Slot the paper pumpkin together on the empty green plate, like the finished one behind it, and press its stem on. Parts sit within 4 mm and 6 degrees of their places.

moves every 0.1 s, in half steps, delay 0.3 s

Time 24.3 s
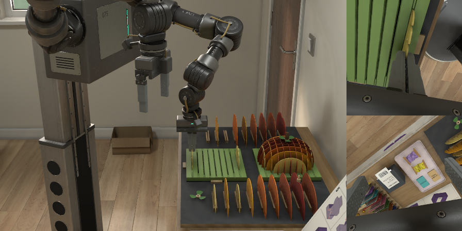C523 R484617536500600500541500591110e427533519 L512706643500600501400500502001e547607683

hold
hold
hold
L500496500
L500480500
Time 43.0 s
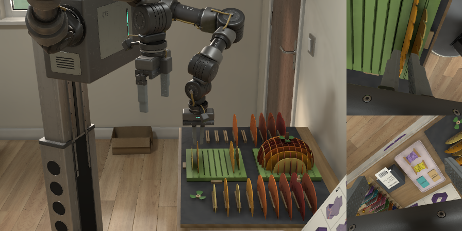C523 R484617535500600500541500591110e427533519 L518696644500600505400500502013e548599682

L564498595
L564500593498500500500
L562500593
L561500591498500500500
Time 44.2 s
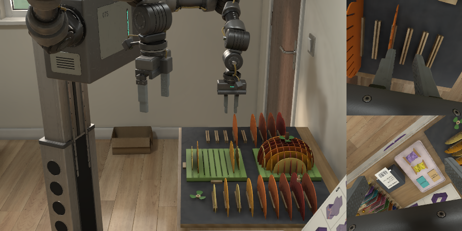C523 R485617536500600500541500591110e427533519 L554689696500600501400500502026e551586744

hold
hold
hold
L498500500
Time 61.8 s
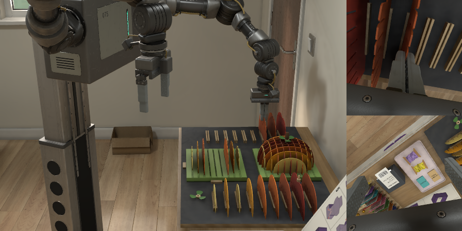C523 R485617536500600500541500591110e427533519 L587701703500600500400500502001e553594737

L496392497e495430523
L488396487e494434519
L467422462e497452506
L448452434e504470481
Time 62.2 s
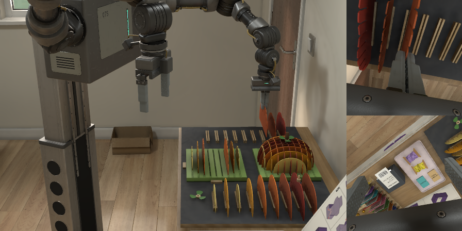C523 R485617536500600500541500591110e427533519 L587686703500600500400500502001e552586741

L434482417e510490463
L431494410e512498452
L428500408e513504444
L429500412e512504436
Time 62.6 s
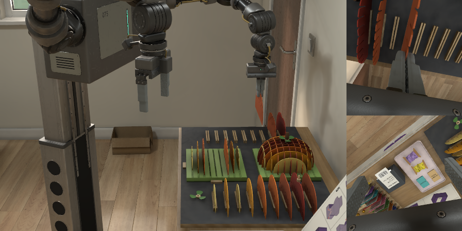C523 R484617536500600500541500591110e427533519 L579672694500600500400500502001e552575741

L429500412e512502434
L427502412e509504426
L429500412e504506419
L429500412e502506415
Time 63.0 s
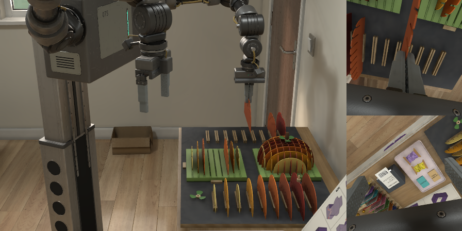C523 R485617535500600500541500591110e427533519 L565672675500600501400500502001e554575730

L429498412e497506410
L429504412e495508408
L439530425e492526414
L452556439
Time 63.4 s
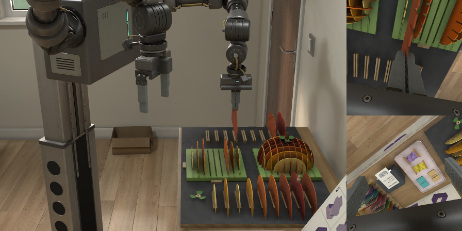C523 R485617535500600500542500591110e427533519 L550672657500600501400500502001e555577714

L472584467
L490594487498498500500
L500578500
L500554504
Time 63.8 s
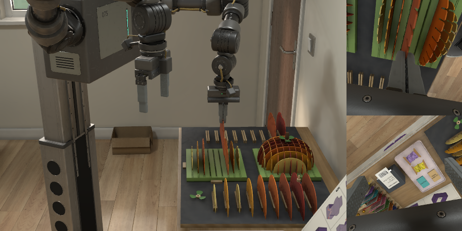C523 R484617535500600500541500591110e427533519 L538680643500600501400500502001e554582696

L500524502
hold
hold
hold
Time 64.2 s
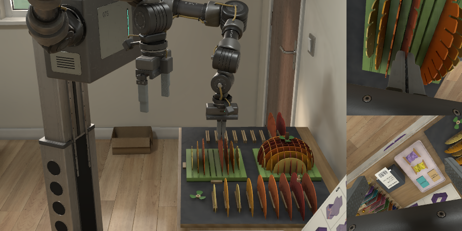C523 R485617536500600500541500591110e427533519 L538694643499600500400499501001e552594693

hold
L500508502
L500516500
L500520500
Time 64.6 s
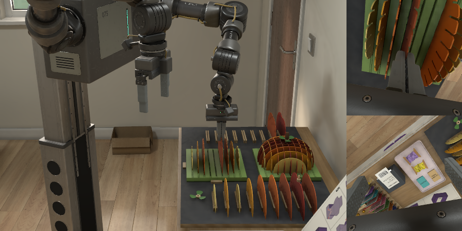C523 R484617535500600500541500591110e427533519 L538695642500600500400500501001e552595693

L500518500
L500520500
L498524500e497510492
L500524498e497508490
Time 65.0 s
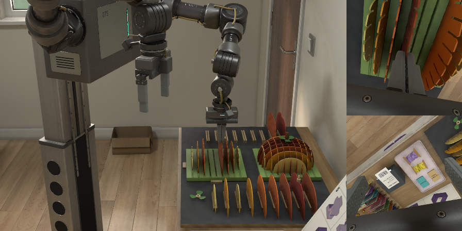C523 R484617536500600500541500591110e427533519 L538698642500600500400500501001e552596693

Le497506490
hold
hold
hold
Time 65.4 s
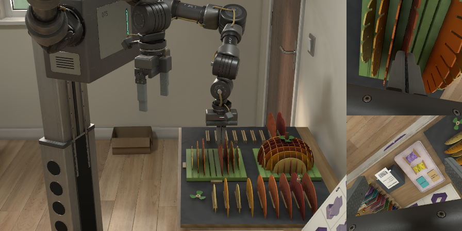C523 R484617536500600500541500591110e427533519 L538700643500600500400500501001e552598692

L498504500496500498512
hold
L500504500498500500500
hold
